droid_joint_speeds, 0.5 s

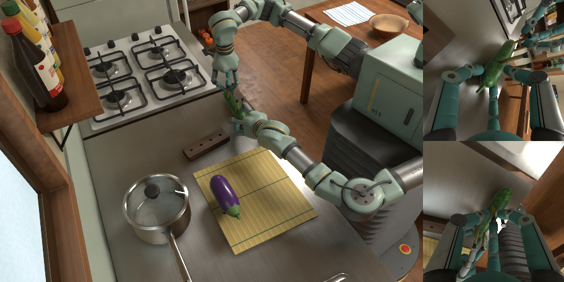R joints -33 103 48 108 -118 124 -2, 373 -467 997, 0 0 -100, -97 22 0, 16, tips 0 -16 147, 14 8 147, -14 8 147. L joints 76 -8 -81 81 -94 46 -38, 392 -341 943, -20 -86 -47, -11 -46 88, 42, tips 0 29 147, 25 -14 146, -25 -15 146. Torso joints 278. Base. Camera 898 358 1770, -32 -60 -73, -83 55 -9

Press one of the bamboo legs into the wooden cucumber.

[0.09, 0.07, 0.01, -0.08, 0.00, 0.14, -0.11, 0.88, 0.000, 0.000, 0.000, 0.000, 0.000, 0.000, 0.000, 0.000, 0.000, 0.00, 0.00, 0.00, 0.00, 0.00, 0.00, 0.00, 0.70, 0.000, 0.000, 0.000, 0.000, 0.000, 0.000, 0.000, 0.000, 0.000, 0.000, 0.000, 0.000, 0.000]
